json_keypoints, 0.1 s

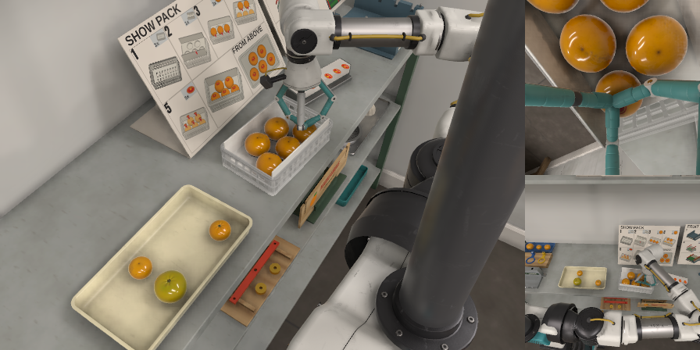R 401 -442 874, -14 0 -99, 49 -87 -7, 0, tips 0 -5 167, 4 3 167, -5 3 166. Base. Camera 15 230 1628, 39 -52 -76, -79 -61 1
{"arm": {"points": [417.8, -442.9, 993.1, 395.9, -433.8, 875.0, 405.7, -451.2, 873.6], "thumb": [0.0, -4.6, 166.5], "index": [4.2, 2.6, 166.6], "middle": [-4.9, 2.7, 166.3]}, "base": [0.0, 0.0, 0.000]}

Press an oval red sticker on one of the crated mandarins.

{"arm": {"points": [413.4, -443.4, 990.6, 389.6, -431.4, 872.9, 402.5, -454.2, 870.9], "thumb": [0.0, -10.6, 167.5], "index": [9.2, 5.6, 167.6], "middle": [-8.9, 5.7, 167.3]}, "base": [0.0, -0.1, 0.000]}
